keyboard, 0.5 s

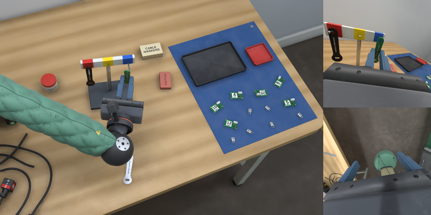R 195 819 43, 0 100 0, 46 0 -89, 110. L -21 974 607, 8 0 100, 100 0 -8, 14. Camera 1113, 7 88 47, 100 -8 0

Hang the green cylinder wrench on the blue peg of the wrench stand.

L> d7 r2 s1 q7 x14
